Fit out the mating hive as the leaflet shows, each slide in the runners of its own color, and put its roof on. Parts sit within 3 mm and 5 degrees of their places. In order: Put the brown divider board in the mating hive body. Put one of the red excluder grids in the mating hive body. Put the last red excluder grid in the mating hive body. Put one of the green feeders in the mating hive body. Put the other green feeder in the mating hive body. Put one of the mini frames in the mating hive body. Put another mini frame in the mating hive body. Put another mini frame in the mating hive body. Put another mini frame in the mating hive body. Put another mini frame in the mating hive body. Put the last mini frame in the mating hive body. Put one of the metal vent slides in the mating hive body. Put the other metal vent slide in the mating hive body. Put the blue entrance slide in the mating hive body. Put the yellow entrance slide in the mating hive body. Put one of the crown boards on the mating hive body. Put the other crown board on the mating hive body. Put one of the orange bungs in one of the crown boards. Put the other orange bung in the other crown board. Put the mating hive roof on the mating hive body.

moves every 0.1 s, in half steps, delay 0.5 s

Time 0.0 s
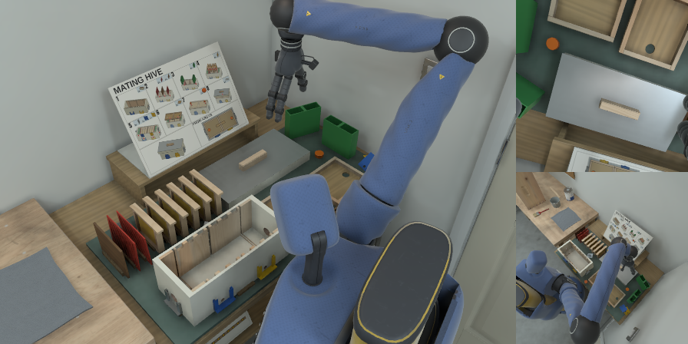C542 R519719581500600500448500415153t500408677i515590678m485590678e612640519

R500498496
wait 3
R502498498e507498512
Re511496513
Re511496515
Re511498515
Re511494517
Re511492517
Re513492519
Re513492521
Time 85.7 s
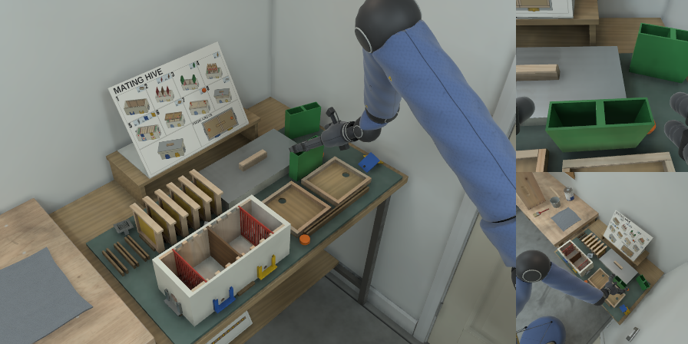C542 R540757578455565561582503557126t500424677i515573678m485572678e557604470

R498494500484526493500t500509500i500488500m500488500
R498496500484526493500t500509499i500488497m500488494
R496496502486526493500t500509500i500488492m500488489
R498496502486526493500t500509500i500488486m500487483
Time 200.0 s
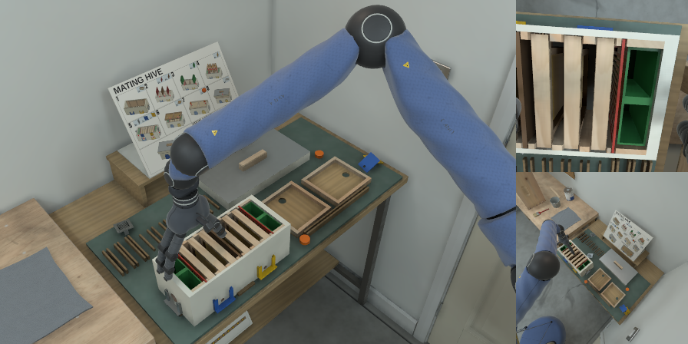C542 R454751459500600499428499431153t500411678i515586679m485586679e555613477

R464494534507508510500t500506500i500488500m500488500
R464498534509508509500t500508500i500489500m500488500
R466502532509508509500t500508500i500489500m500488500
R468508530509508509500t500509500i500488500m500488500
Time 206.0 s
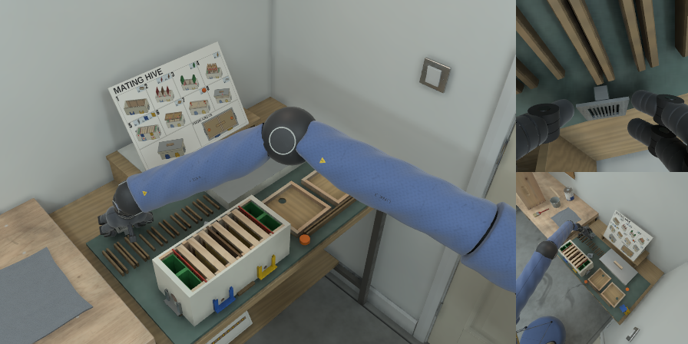C542 R395787513473585544407487466055t500461676i515538678m485537678e515657457

Rt500508498i500493498m500495499
hold
R504492500t500508498i500491498m500495499
R504486500i500490498
R504476498
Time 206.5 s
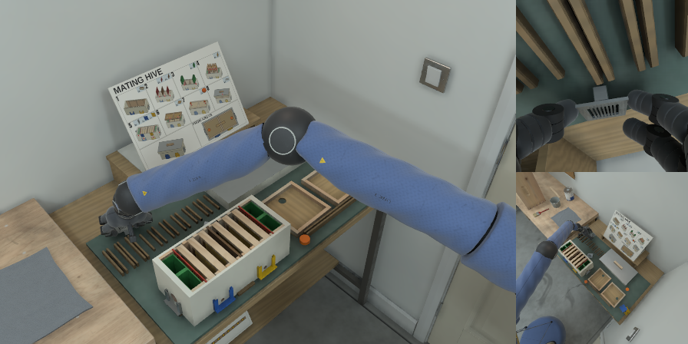C542 R395787513473585544407487466045t500465676i515534678m485532678e515657457

R504466498
R514458505498500498500t500506499i500491498e502490498
R533456516494500496500i500492498m500501500
R554460523492500495500t500505499
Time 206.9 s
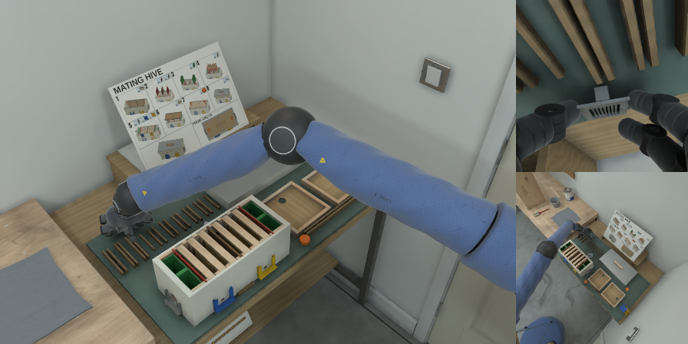C542 R395786513473585544407487466040t500468676i515534678m485527677e515657457

R572470528488498493500i500492499e539476548
R580478527485496491500t500504499e538468538
R584478527485498491500e533458522
R588476525485498489500e531454510
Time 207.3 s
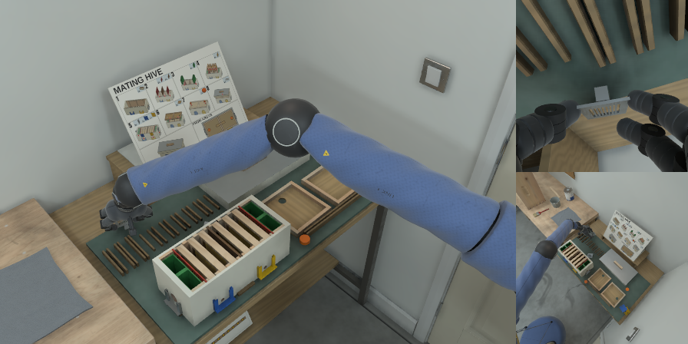C542 R398779514473587542407488466040t500468676i515534678m485526677e519651460

R594476526483496487500e528452504
R598476532481496487500e533458510
R602474534481498487500e544470529
R604476534481498487500e551482543
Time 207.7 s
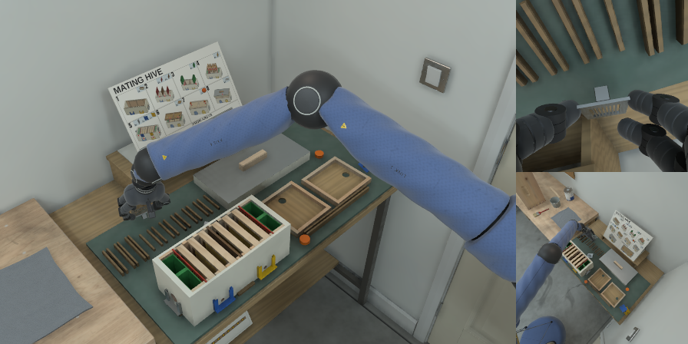C542 R415774520478592532407490465041t500467676i515534679m485527677e530640470

R604478534481496487500e551488543
R604476534479496487500e546490537
R604476530479496485500e542492531
R604476530481496485500e538494528
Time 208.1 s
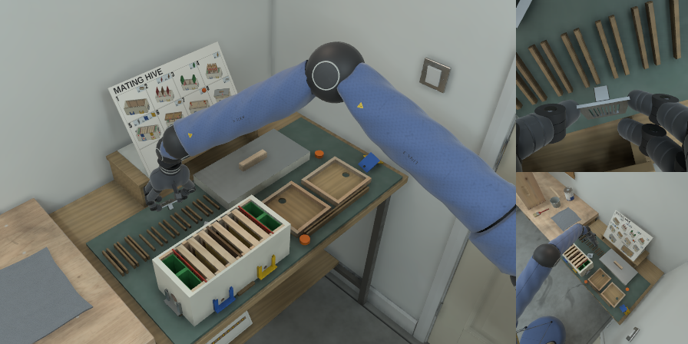C542 R433770526484596521407493464041t500467676i515534679m485527677e540627474

R606482527481496485500e534496524
R608486523481496485500i500492498m500501500e531500522
R607488519481496485500e532506526
R609492515481496485500
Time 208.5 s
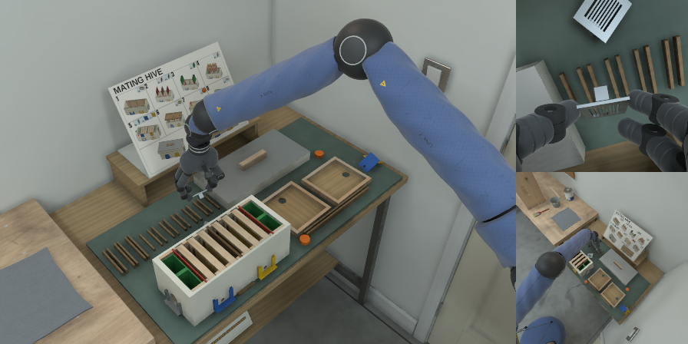C542 R458766533493600505408496461041t500467676i515534679m485527677e554621483

R609496513481496485500
R609498511483496483500t500505499m500499500
R609500509483496483500
R609500507481496483500
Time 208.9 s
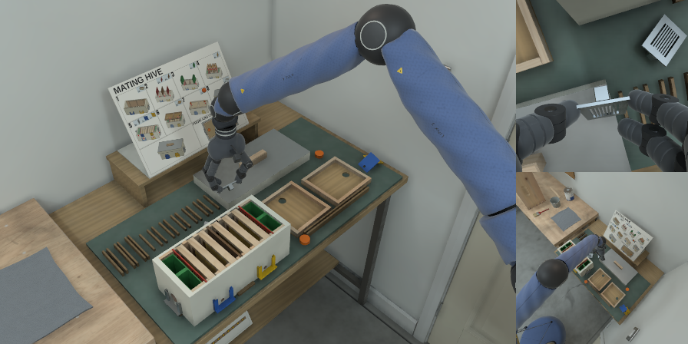C542 R478764538502600493409499459041t500467676i515534678m485528677e565617488

R609502507481496483500i500492498
R609502509483496483500
R609502509483496485500e488516505
R609502507481496485500
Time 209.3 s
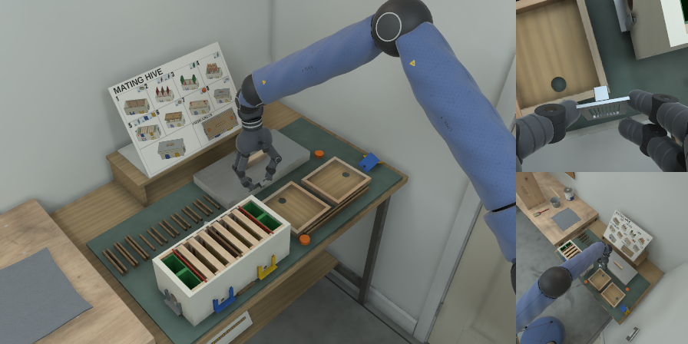C542 R501764540512597481410503456041t500467676i515534678m485527677e572615492

R609502507481496483500
R609502507483496483500
R609506505483494485500
R606512497483494485500
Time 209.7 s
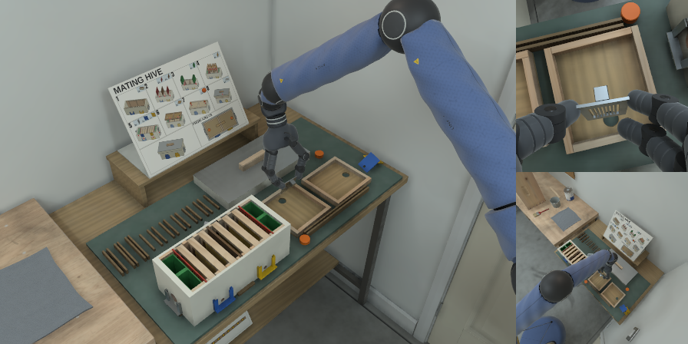C542 R524766542523592469412506453041t500467676i515533678m485527677e575615493

R597522488485496485500
R587530477487496487500
R565528476491498491500
R533512486496498494500
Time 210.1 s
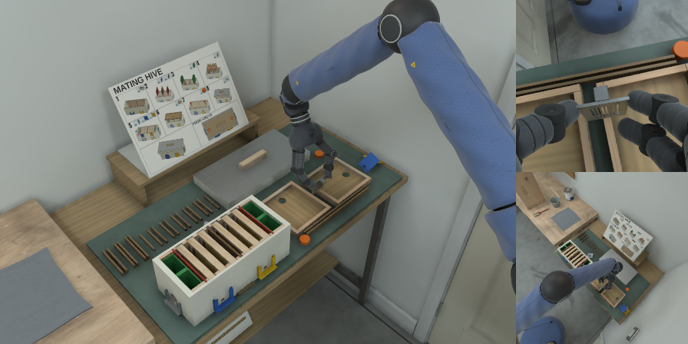C542 R547767543534584458414509449041t500467676i515533678m485527677e575616494

hold
R500496500
hold
hold
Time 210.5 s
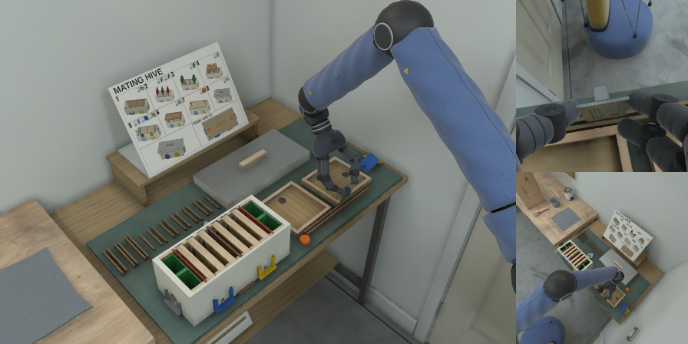C542 R566773540542577451416512447041t500467676i515533678m485527677e573620495

R500498500
R496498500
R490498503502502498500
R488500505
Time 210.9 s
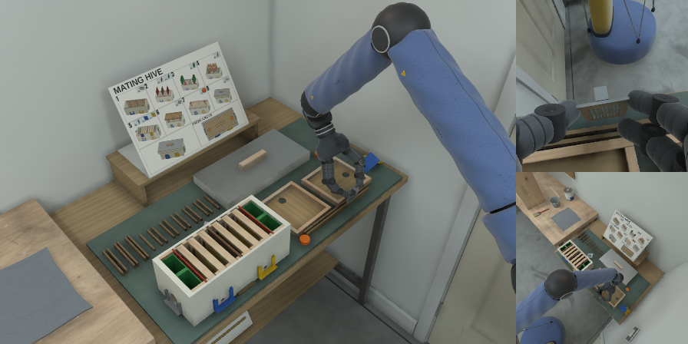C542 R566773540543576451417512446041t500467676i515533678m485527677e571621495

R486500505
R490502505
R494506502502502500500
R498510500
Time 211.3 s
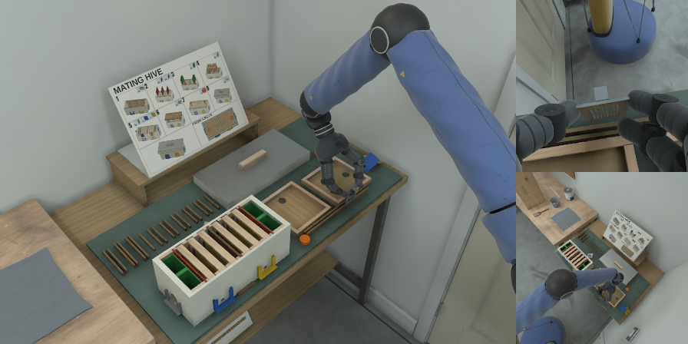C542 R565773540543576451417513446041t500467676i515533678m485527677e571621495

R500510500
R502512500
R502516498
R502516498
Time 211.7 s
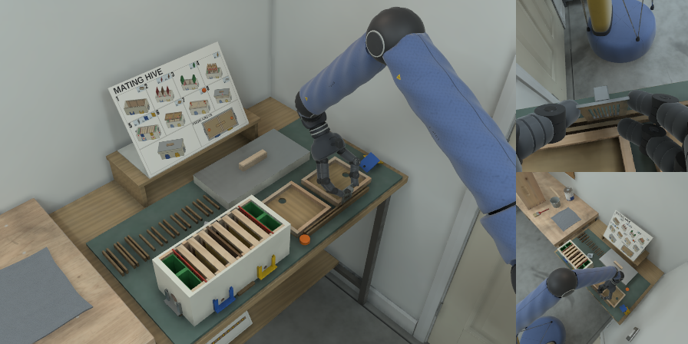C542 R563774541543576452416514447041t500467676i515533678m485527677e569623496

R502512498
R504506498
hold
hold
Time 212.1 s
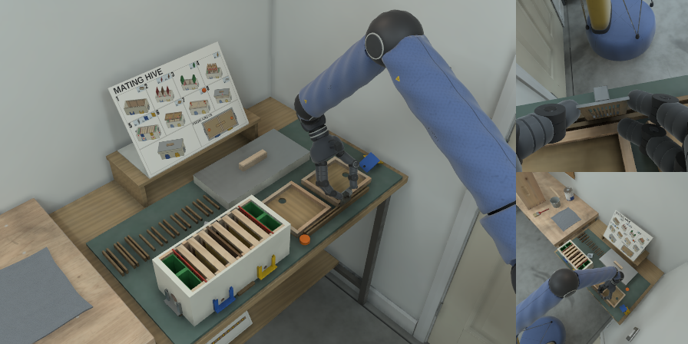C542 R562778541543576452416514448041t500467676i515533678m485527677e569626497

hold
hold
R500498500
R500500500
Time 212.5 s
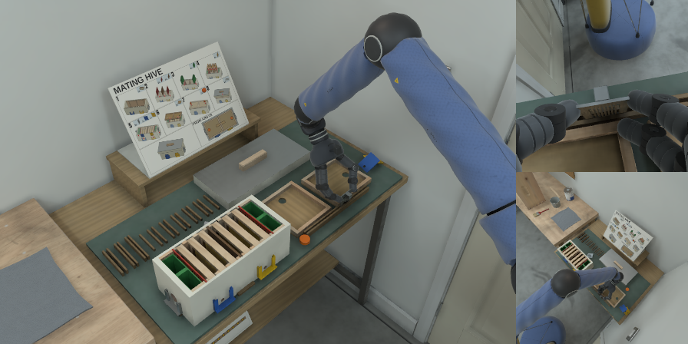C542 R563780541543576452416514447041t500467676i515533678m485527677e569627498

hold
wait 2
Rt500502500i500496499
Rt500499500i500499500
Rt500499500i500501500m500502500
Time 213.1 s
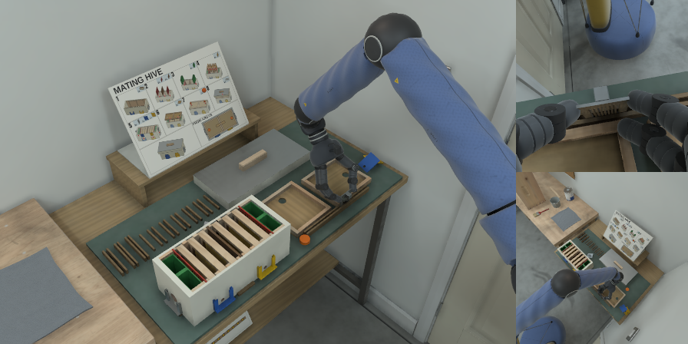C542 R562780541543576452416514447041t500467676i515533678m485527677e569628498

Rt500498500i500503500m500503500
Rt500497500i500504500m500505500
Rt500495500i500505500m500508501
Rt500497500i500502500m500507501
Rt500498500m500506501
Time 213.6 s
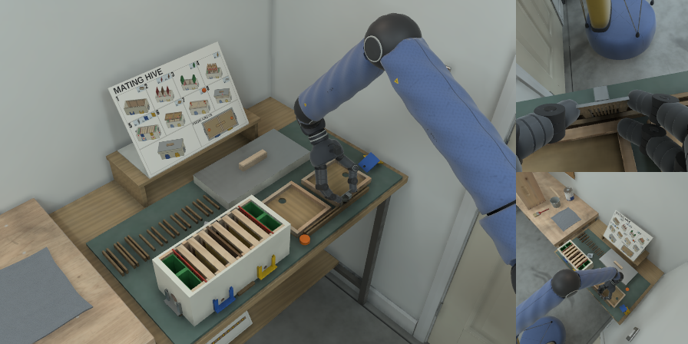C542 R562780541543576452416514447043t500465677i515534678m485527677e569628498

hold
hold
R502494498
R502488498
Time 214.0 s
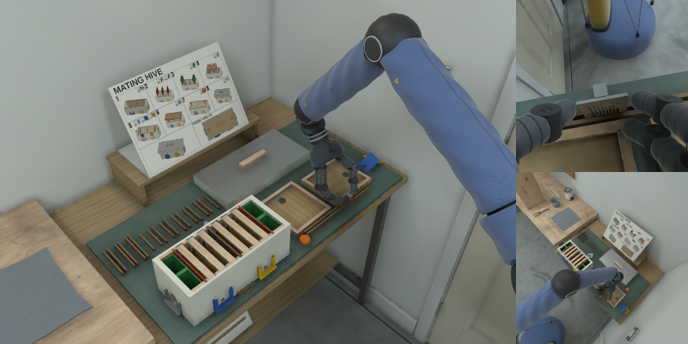C542 R562780541543576452416514447053t500461676i515538678m485534677e569628498

R502480498m500501500
R502470498
R502470500
R502476500
R502486498
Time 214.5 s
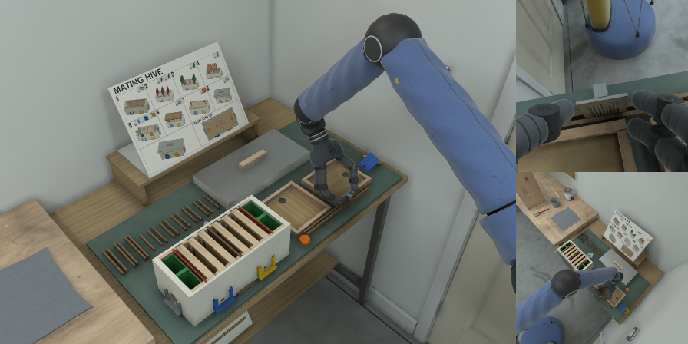C542 R562780541543576452416514447055t500461676i515538678m485537678e569627498

R502492498
hold
hold
R504492498504494504500t500504500i500495500m500496500
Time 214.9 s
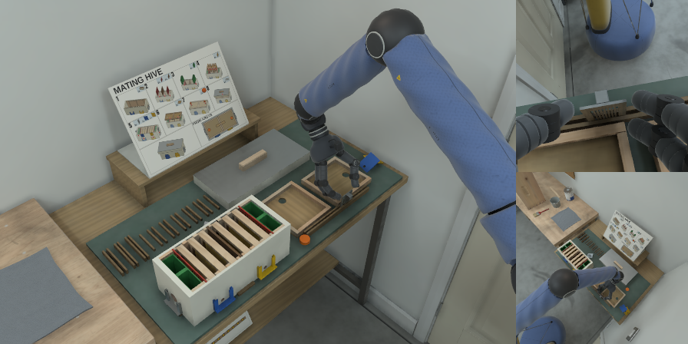C542 R562775541543576452416514447055t500461676i515538678m485538678e570623496

R506486496510490507500t500512500i500487500m500488500e491478481
R507476490519484511500t500512500e498454468
R507472488525480514500t500512500i500487500m500488500
R507474490525478516500t500504500i500498499m500497500
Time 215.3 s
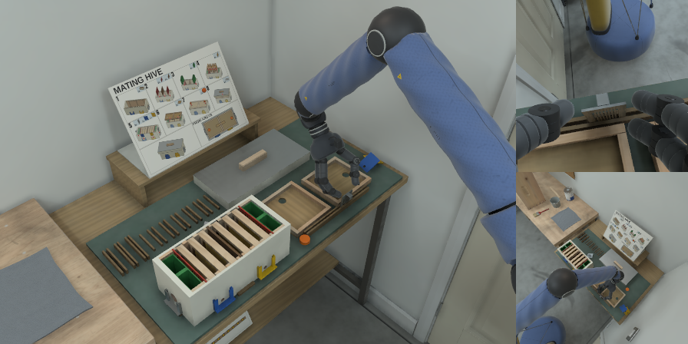C542 R562774541543576452416514447055t500461676i515538678m485538678e570623495

R509478491525478518500t500503499i500496499m500497500
R509484491525476520500t500503500i500496500m500497500
R509486489523476521500t500504500m500495500
R511490489523478521500i500496500m500495500
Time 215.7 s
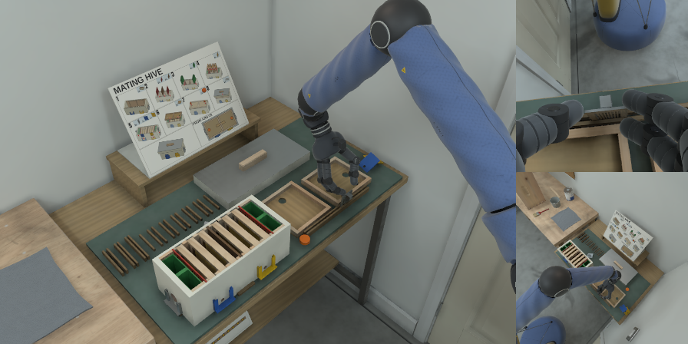C542 R563770540542584466421515440031t500473677i515526679m485526678e571611488

R511492489521478523500m500498500
R511496489521478523500t500505499i500495499m500496499
R511498489520478525500t500501500i500499500m500499500e533472488
R511502489520476525500t500504499i500497499m500497499e538478496
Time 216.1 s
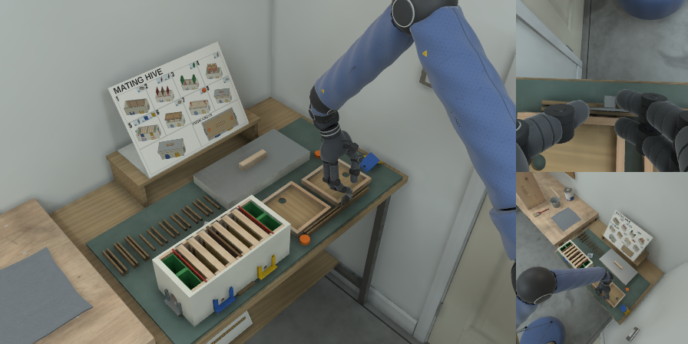C542 R564768539533594488430516430022t500477676i515521678m485522678e578597480

R511504491518476525500t500498501i500501501m500500501e544486505
R513508491516478527500e551494515
R514510493516478527500t500498501e556498525
R513512491514478527500i500501500e560506534
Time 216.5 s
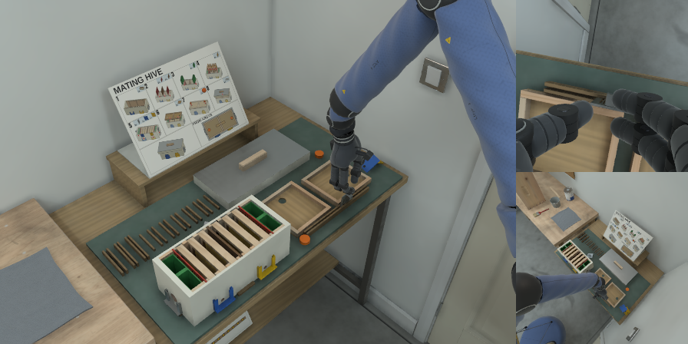C542 R566767537517598507440516422015t500481676i515517678m485519678e586588475

R513514491512478527500e563514540
R512512493512480525500
R510510493509484521500
R506506494507490516500
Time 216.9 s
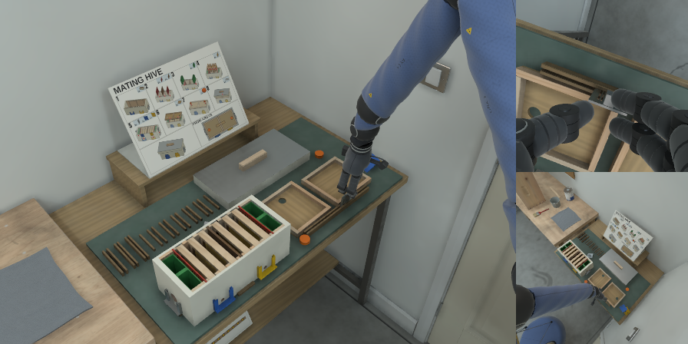C542 R567769536495598520451515414017t500480677i515519679m485519678e598584476

R504504496504494508500
R502500498502496504500
hold
hold
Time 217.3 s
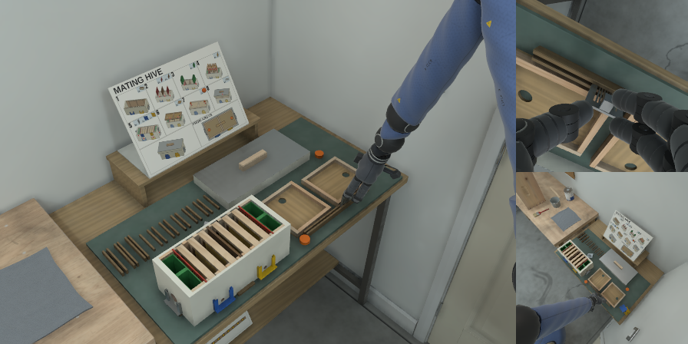C542 R569772535475593526461514409017t500480677i515519678m485519678e610586482

hold
hold
R500498498
R500498496
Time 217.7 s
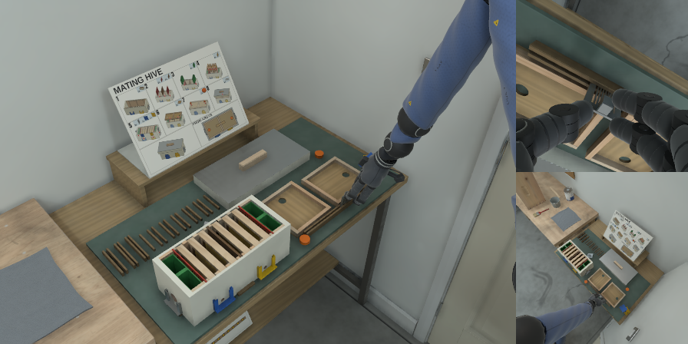C542 R569773535470592527463515408017t500480677i515519678m485519678e614587484

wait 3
R500498498496500498500
R498500496494498494500
R498504496494498494500
R500508498
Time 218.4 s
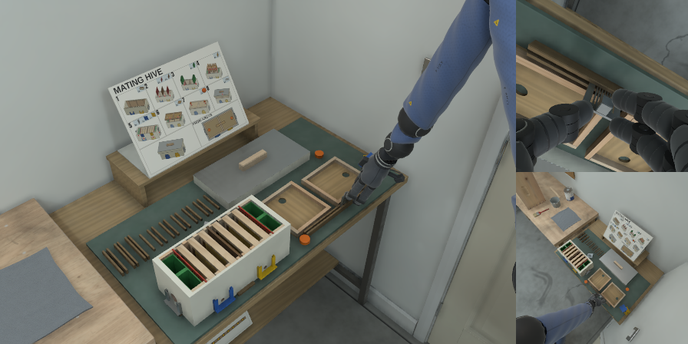C542 R569773534470592527463515408017t500480677i515519678m485519678e614587484

R500512500498500500500
R500512498
R500510498
R500508500
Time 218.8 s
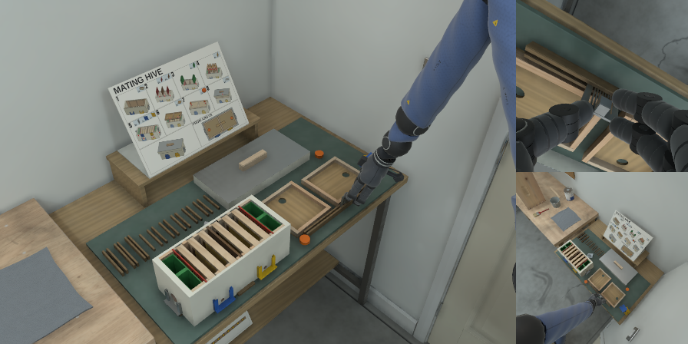C542 R569774534472593523464512407017t500480677i515519678m485519678e612587484

R498508502
R496506502
R496502502
R496500504
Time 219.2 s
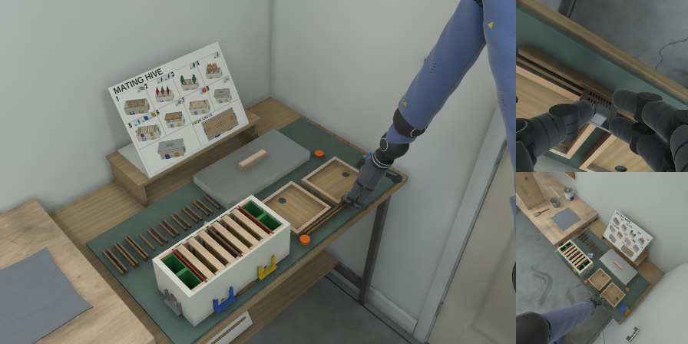C542 R568777534472594522464511407017t500480677i515519678m485519678e612590486

hold
Rt500498501
Rt500497501
Rt500496501
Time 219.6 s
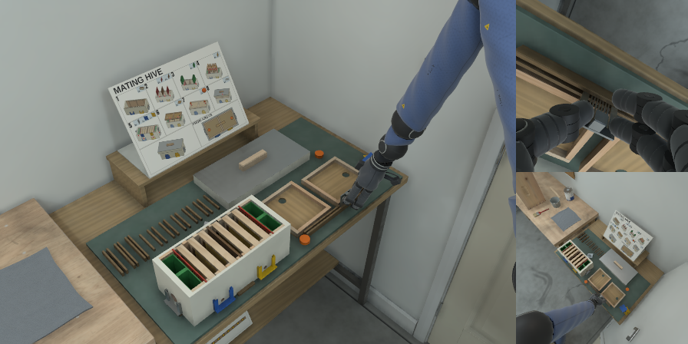C542 R568778535473594522464511407016t500481676i515519678m485519678e611591488

Rt500502501i500495500m500495500
R496498500500498500500t500503501i500494500m500494500
Rt500503501m500494500
R498498500t500499500i500494499m500494499
Ri500494500m500499499
hold
Ri500499500m500498499
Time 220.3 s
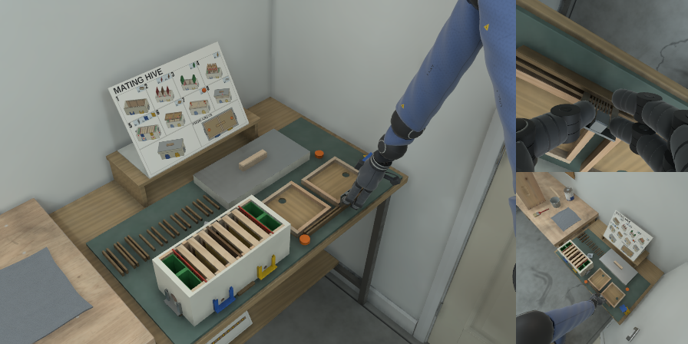C542 R568779535473594522464511407012t500483676i515517678m485517679e610591488

Rt500503499i500499498m500495498
Rt500507498i500497498m500492498
Rt500509497i500495498m500490497
Ri500496498
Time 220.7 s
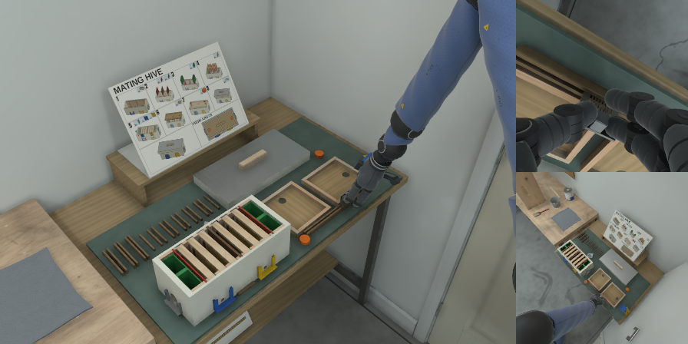C542 R568779535473594522465511407006t500484676i515510678m485514679e610591488

R498492498
R500484498t500508497i500498499
R502472498m500489496
R500462494
R485454483500506500500t500504498i500502501m500491496
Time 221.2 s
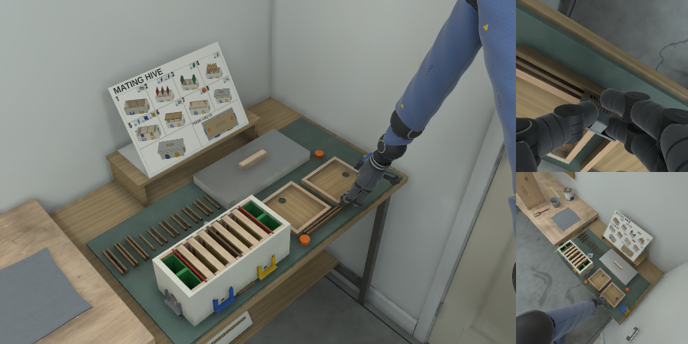C542 R568779535473594522465511407002t500485676i515506676m485513679e611591488

R466450472500512500500t500501500i500504502m500493498
R443448457500518500500
R431450448502522500500e453470449
R441460456502520500500t500504498e453478457
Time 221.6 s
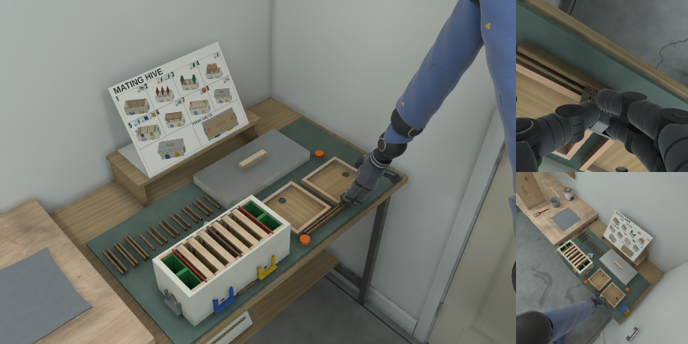C542 R568775535473594522465511407000t500486676i515504675m485514679e612588485

R458474469500514500500t500505498i500499500m500493497e468490474
R469480478498510502500t500506498m500492497e498500498
R473480480498508502500t500503499i500501500m500494497e546510527
R475478480500508500500i500501500e563516542
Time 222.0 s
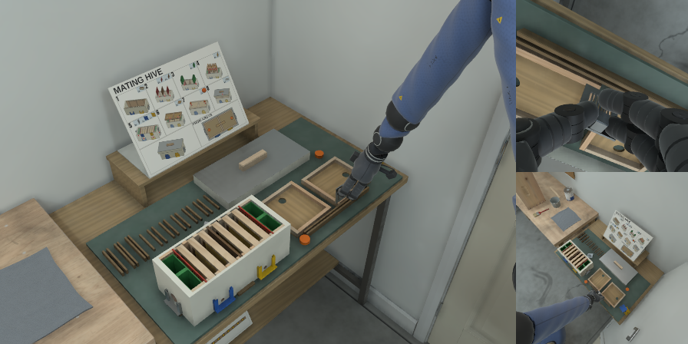C542 R559765528475594525456512411003t500485676i515507677m485513679e607580474

R462472468500514500500t500504499e544516533
R437458454502520500500e507508514
R420452441502524500500e495512514
R418450437500526500500t500505498i500499500m500493498e498528536
